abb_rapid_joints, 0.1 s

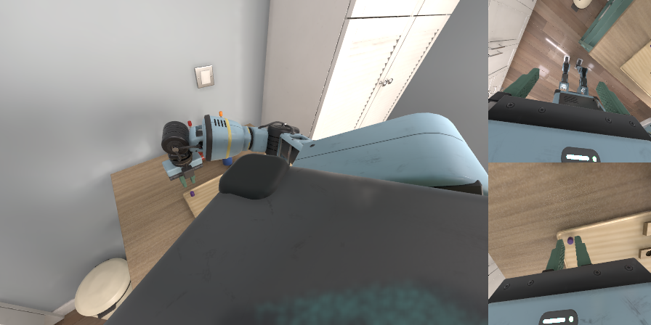R joints 67 54 -54 107 -117 97 67, 474 -330 954, 13 -6 -99, -41 -91 0, 21. L joints 125 32 -68 110 120 -113 87, 340 132 1274, 0 0 -100, 0 -100 0, 110. Torso joints 490. Base. Head -60 42. Camera 91 -72 1420, 37 -64 -67, -87 -50 0
T_ROB_R: MoveAbsJ [67.2,54.4,-54.1,106.9,-116.6,96.8,67.5], vmax, fine, tool0;
T_ROB_R: g_MoveTo 20.8;
T_ROB_L: MoveAbsJ [125.2,32.4,-68.3,109.5,120.0,-113.1,87.0], vmax, fine, tool0;
T_ROB_L: g_MoveTo 110.0;
Set_torso [489.8];
Set_base [0.0,0.0,0.0];
Set_head [-60.1,41.9];

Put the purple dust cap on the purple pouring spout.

T_ROB_R: MoveAbsJ [65.4,54.6,-54.6,108.0,-117.5,95.5,68.6], vmax, fine, tool0;
Set_base [-0.1,-0.2,0.0];
